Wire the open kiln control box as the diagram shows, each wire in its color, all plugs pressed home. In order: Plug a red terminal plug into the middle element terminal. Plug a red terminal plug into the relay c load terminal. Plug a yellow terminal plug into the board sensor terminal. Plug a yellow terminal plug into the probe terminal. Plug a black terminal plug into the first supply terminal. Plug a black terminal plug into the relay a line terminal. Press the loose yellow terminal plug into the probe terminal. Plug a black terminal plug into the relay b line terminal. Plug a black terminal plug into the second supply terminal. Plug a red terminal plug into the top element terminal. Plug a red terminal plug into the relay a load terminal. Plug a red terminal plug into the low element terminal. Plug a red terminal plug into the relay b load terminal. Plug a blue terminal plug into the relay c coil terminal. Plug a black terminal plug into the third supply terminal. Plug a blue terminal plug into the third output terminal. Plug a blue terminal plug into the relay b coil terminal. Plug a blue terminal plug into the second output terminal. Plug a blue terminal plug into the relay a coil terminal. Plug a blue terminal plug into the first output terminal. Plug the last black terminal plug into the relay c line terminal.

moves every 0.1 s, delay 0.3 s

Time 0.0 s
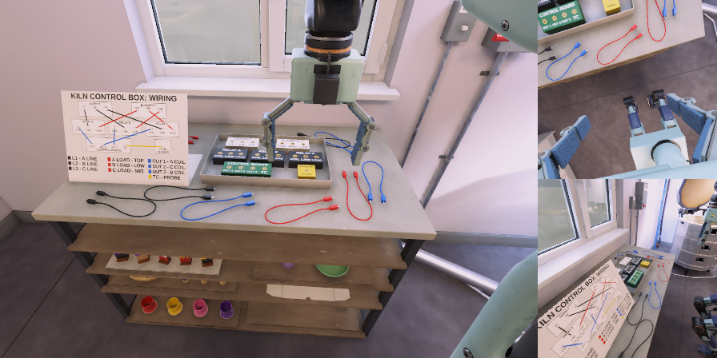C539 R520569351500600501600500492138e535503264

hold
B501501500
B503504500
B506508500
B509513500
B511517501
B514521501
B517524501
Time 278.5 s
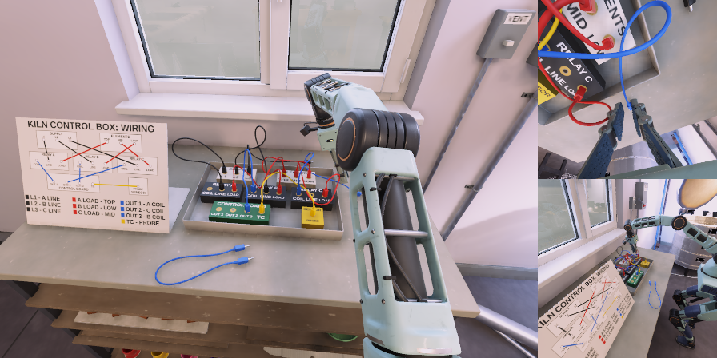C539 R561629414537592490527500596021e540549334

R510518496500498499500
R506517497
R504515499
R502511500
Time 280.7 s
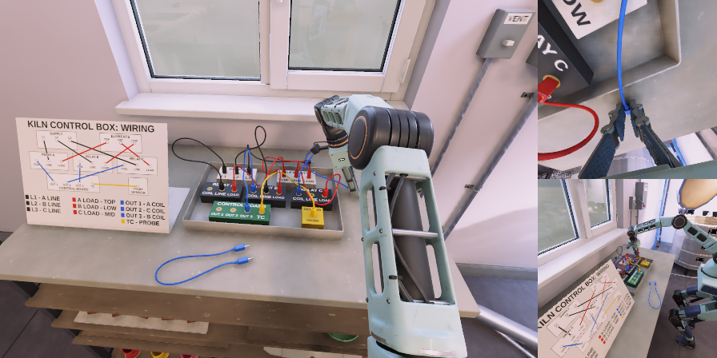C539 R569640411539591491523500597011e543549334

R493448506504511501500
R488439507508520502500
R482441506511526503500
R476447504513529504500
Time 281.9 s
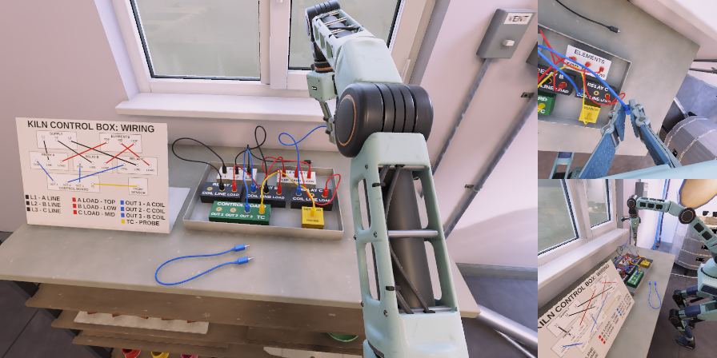C539 R542589411524597500589478540011e533532322

R462497476519524499500
R463500477519523498500
R463502478518522498500
R464503479517520498500
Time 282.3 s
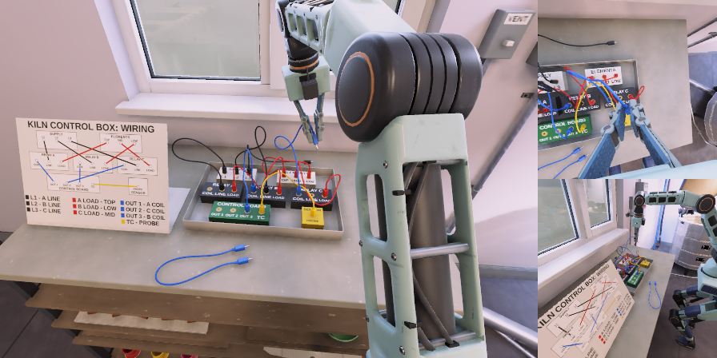C539 R526585402524596516597476496011e527517303

R463505480517519498500
R461506481517519498500
R459509483516519498500
R455514484516519498500
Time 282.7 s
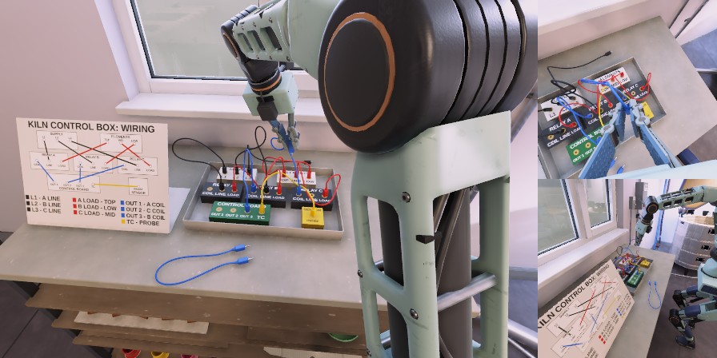C539 R509587392535588532589479460011e519511290

R450522486517520497500
R450531489516519497500
R457544495511512499500
R465553499506505500500
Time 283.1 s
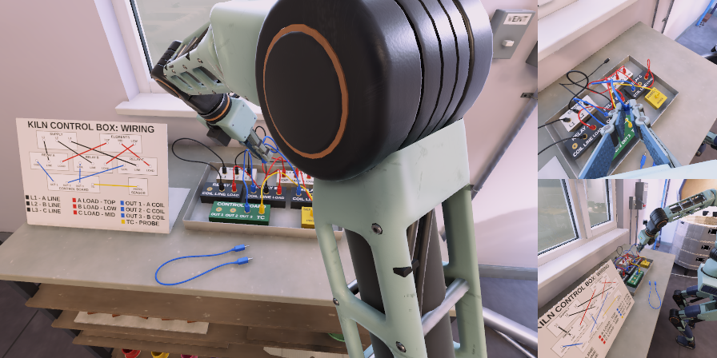C539 R490592385548578541573490433011e506515290

R478552502
R490545502
R497533502500500501500
R499522501
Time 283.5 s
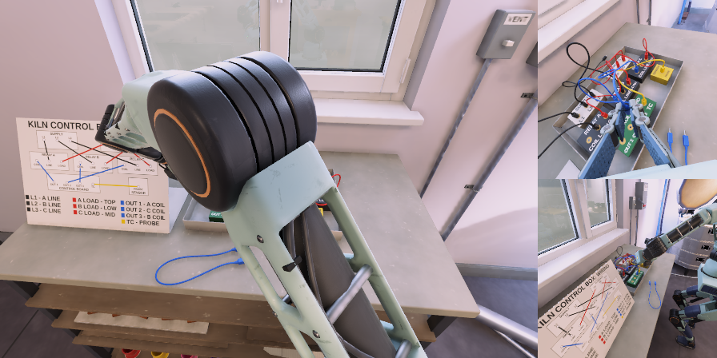C539 R473611383556571543562498421011e490528296

R500512500
hold
hold
hold
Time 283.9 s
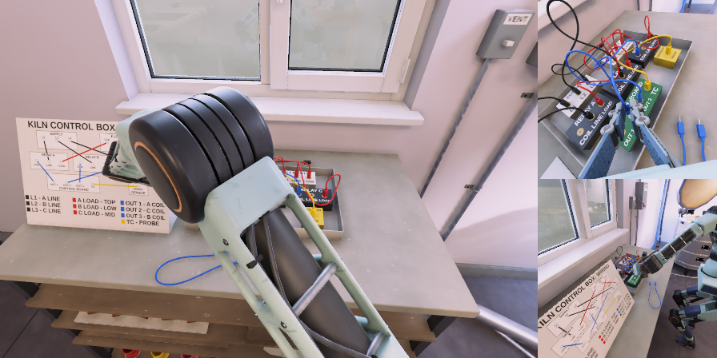C539 R472624384556571543561499421011e486532299

R501503501
R502505501501500501500
R502506501
R500504500
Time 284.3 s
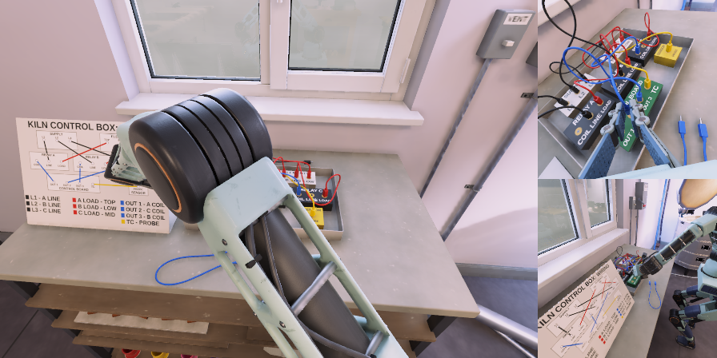C539 R472624384556571543562499421011e486532299

R499504500
R500504500
R500505500
R500505500
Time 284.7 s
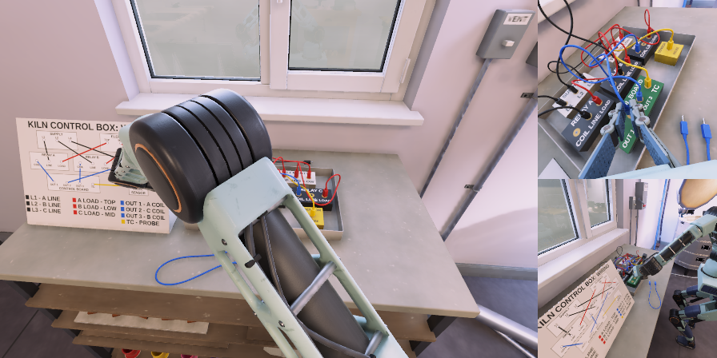C539 R472627384555571543562500421011e486532299

hold
hold
hold
R500505500
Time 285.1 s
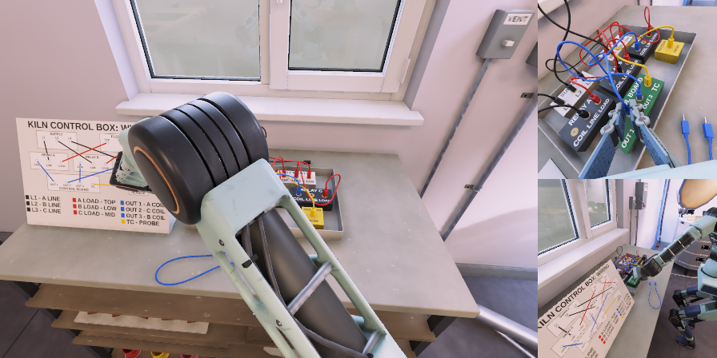C539 R472628384556571544562500421011e485533300

R500508500
R500511500
R500511500
R500513500
R500514500
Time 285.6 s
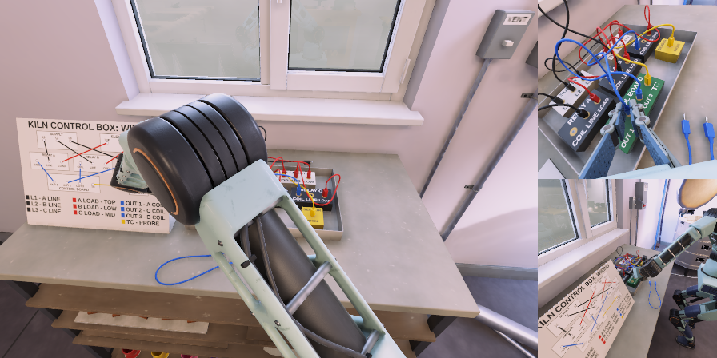C539 R472630384556571544562500421011e485534300

R500511500
R500510500
R500506500
R500502500
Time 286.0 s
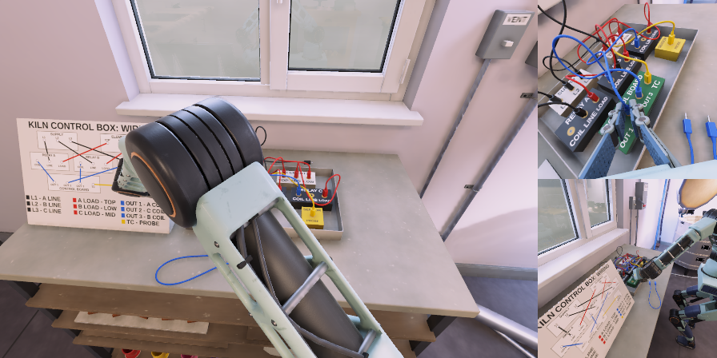C539 R472631384556570544561501421011e484535301

R500500500
R500499500
hold
hold
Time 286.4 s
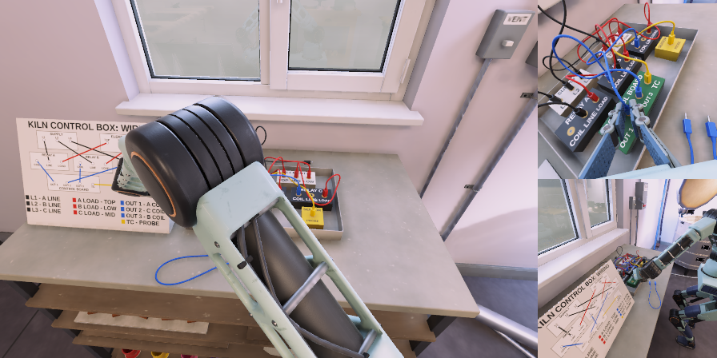C539 R472631384555571544562500421011e485534300

R500499500500500500510
R500500500500500500506
hold
R500500500
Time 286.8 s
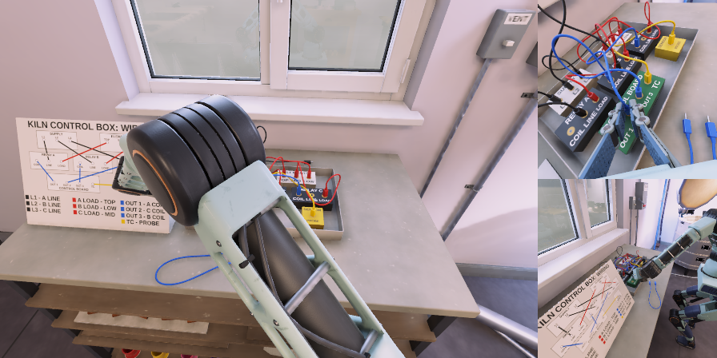C539 R472631384555571543562500421011e485534300

R497497498
R494493495
R490487492
R486482489
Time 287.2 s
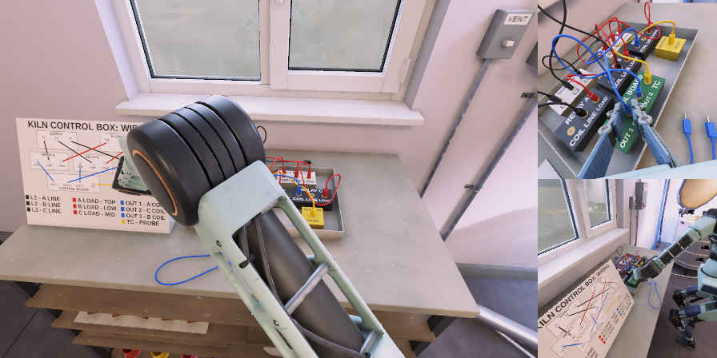C539 R472630384555571543562500421017e485534300

R481477486e501495493
R479473484
R477469482
R476468481499499499500
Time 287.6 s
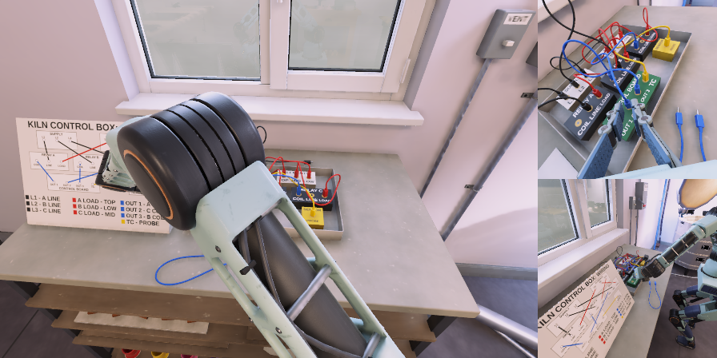C539 R466623379555571544562500421017e485531297

R484472485495496496500
R493476490491491493500
R499481493486486489500
R502487493482482486500
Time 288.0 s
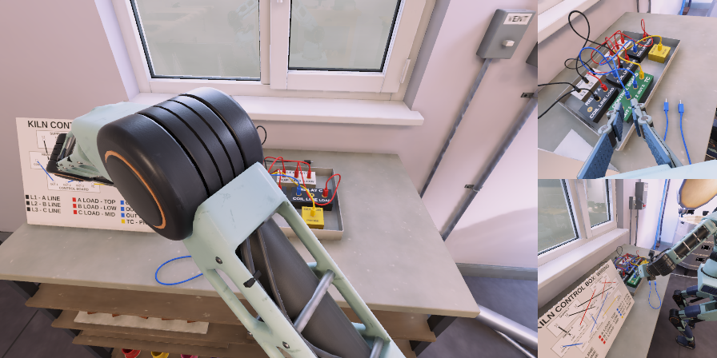C539 R457610371555571543564497423017e485529293

R503493493480480486500
R504494492480480486500
R504496492480480486500
R503498493479480486500
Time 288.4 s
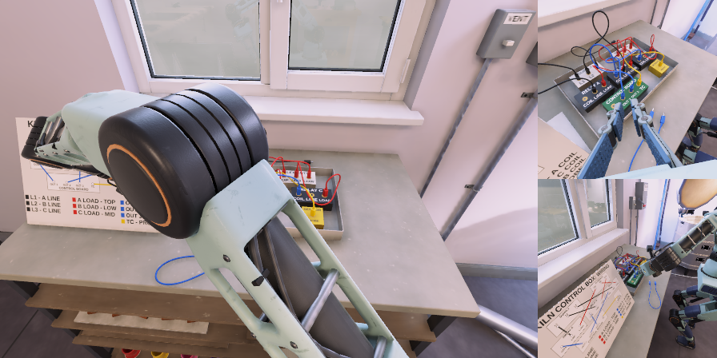C539 R457603368558571540578467446017e486528293

R505500493479481487500
R505501493479480488500
R505502493479480488500
R505503493480480488500
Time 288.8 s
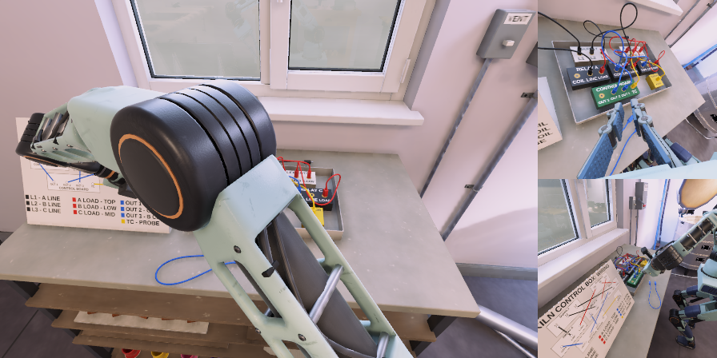C539 R459602365561571536579440484017e487528294

R505505493479480487500
R505505492479481488500
R505507493478481489500
R506508493478480489500
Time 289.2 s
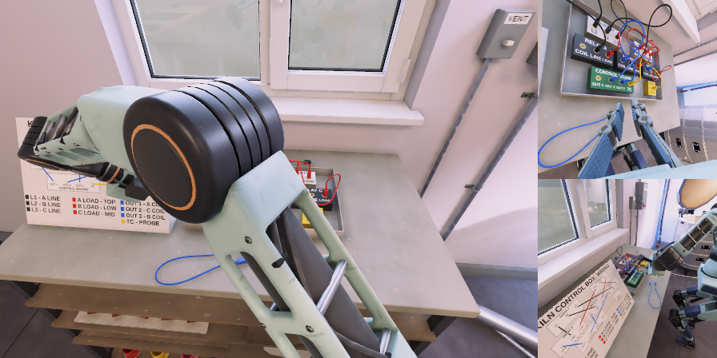C539 R461603362562570534567429522017e489527295

R505510493478480489500
R505511493478481489500
R505513493477481489500
R505515494477481490500
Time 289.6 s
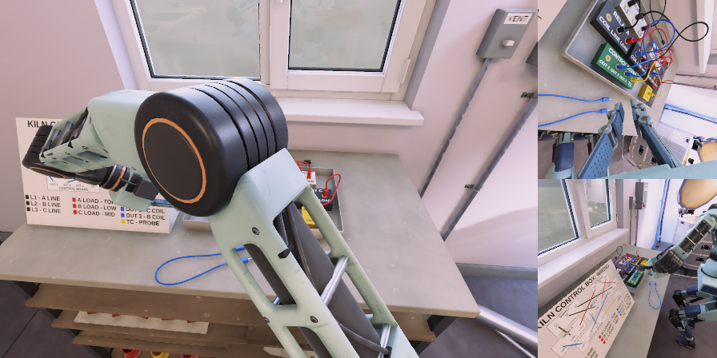C539 R463606359565570531542433561017e490528297

R505517494478481490500
R505521494477481490500
R505524494477481491500
R505528495477481491500
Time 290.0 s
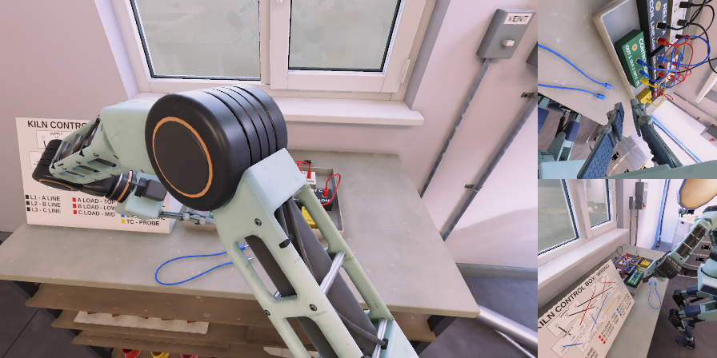C539 R466613356568568526506459591017e490531301

R504531496480484493500e498515516
R502531497484487494500
R502526498491493497500
R500520499497497499500
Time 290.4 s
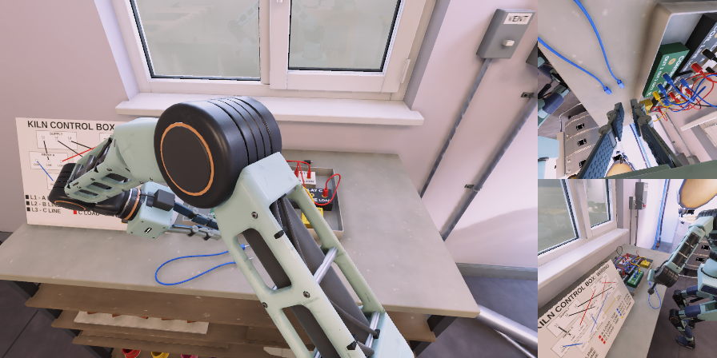C539 R468625354570567523477491597017e489536307

R501512500
hold
hold
hold
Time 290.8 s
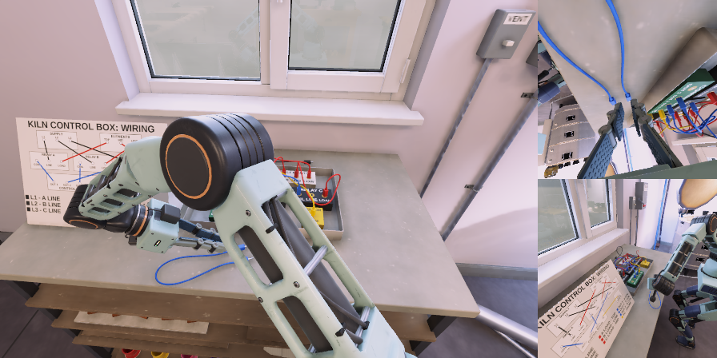C539 R468634353571566522470500595017e487540309

R506501503500501500509
R512502505
R516504506500501501500
R514507505
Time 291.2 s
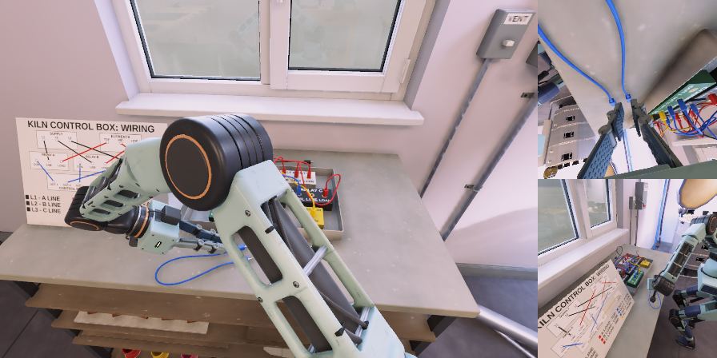C539 R469634353571567522470500596017e487540310

R511509505500501500500
R508511503
R505510502
R503508501
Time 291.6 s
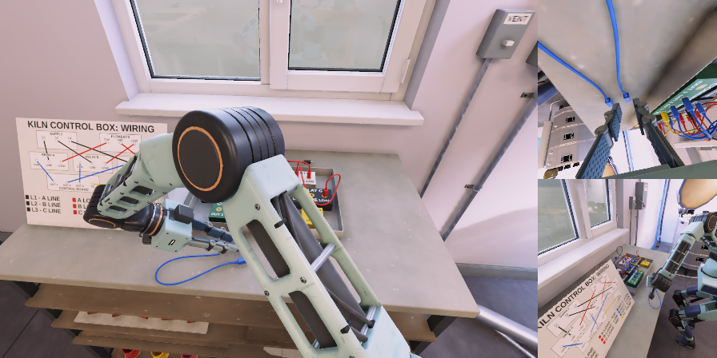C539 R475637356571567521472500596026e490539311

R502506501
R501505501
hold
R500501500
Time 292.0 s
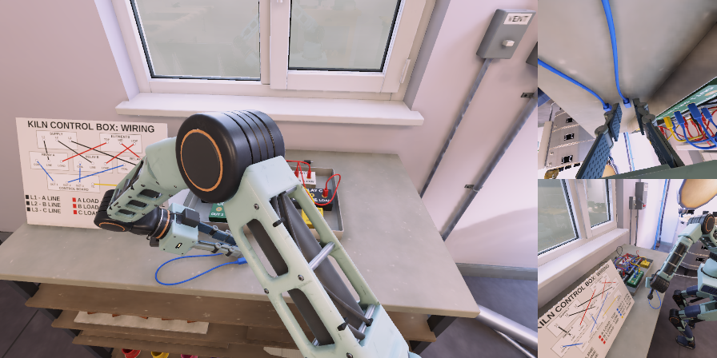C539 R476640356571567521472500596026e490540312

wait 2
R500500500499500500490
R499500500499500500490
R499500500500500500475
hold
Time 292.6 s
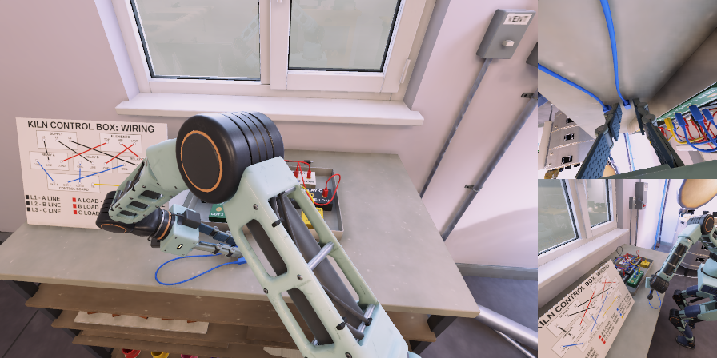C539 R477641357571567521472500596025e490541313

hold
hold
hold
R500491500
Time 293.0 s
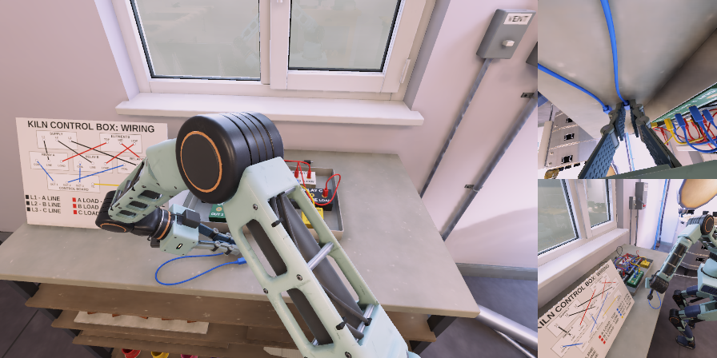C539 R476641357571567521472500596011e490541313

R501482500500500501500
R501472501503503503500
R500465502507506506500
R499459503513511510500
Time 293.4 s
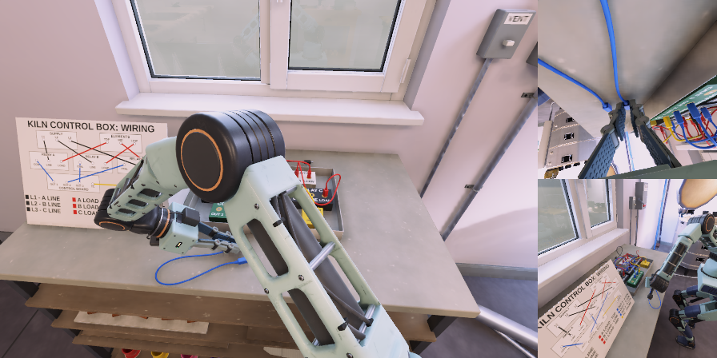C539 R477637357571567521472500596011e491539311

R499457505517515514500
R497462507519516516500
R494466508520517517500
R492472509520516516500
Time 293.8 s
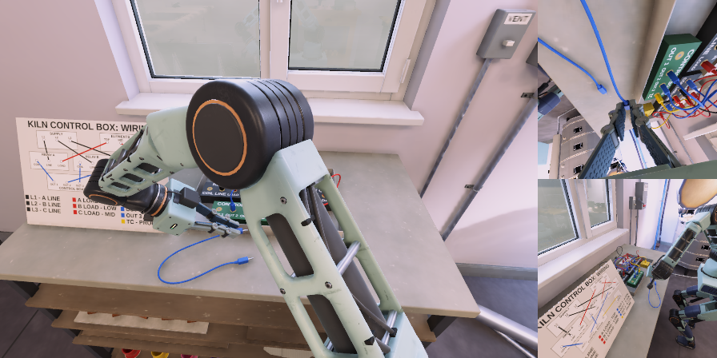C539 R476621358564573523488480597011e499527304

R491475512520516516500
R490478513520516517500
R488481515520516517500
R487484516520516517500
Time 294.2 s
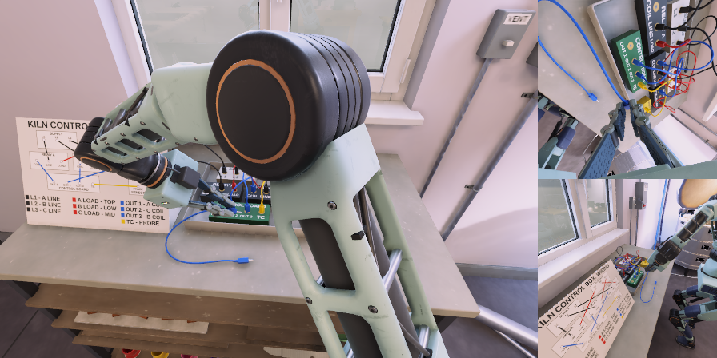C539 R473607362551580532520452586011e505518295

R486487518518516518500
R486490519515516520500
R486492522513517522500
R486495523513518523500
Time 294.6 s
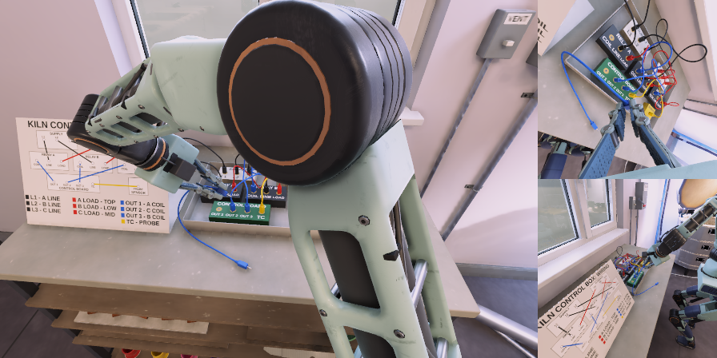C539 R468600369539581544553441561011e508515290

R486499524512517523500
R487504524512516523500
R487508526512517523500
R487513527512517523500
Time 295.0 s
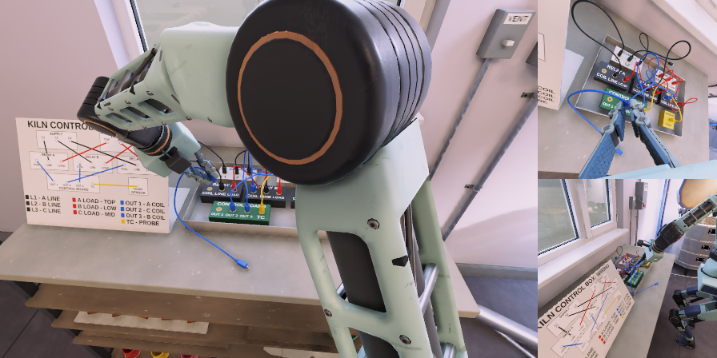C539 R461598379525582551583455532011e509514290

R487518529512516523500
R489526531512514520500e491510513
R491534531510512517500
R494539527506507510500
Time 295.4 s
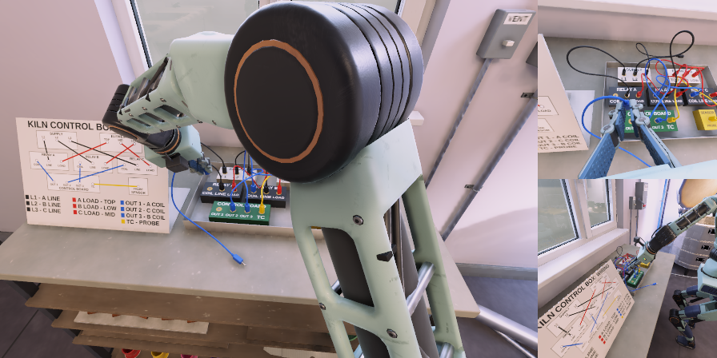C539 R456603391511579561599484503011e507516292

R497536520502502504500
R499529514
R500521508
R500511503
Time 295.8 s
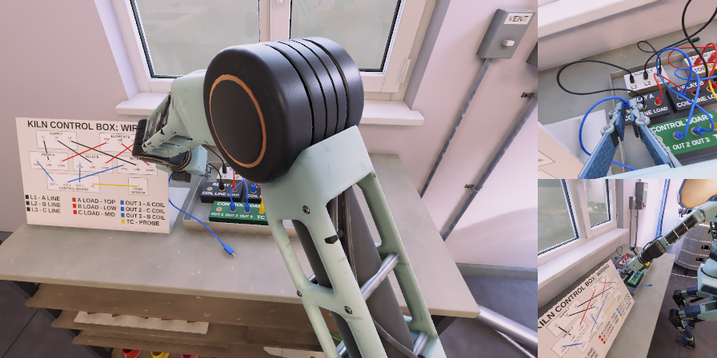C539 R453618402506575566599501490011e501523300

hold
hold
hold
R499502499
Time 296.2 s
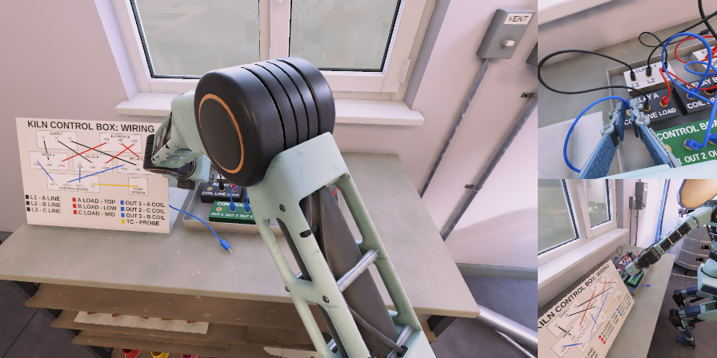C539 R453624405506574567600501490011e499526303

R498504497501500500500
R498505497
R499505499
R501505500
R501504500
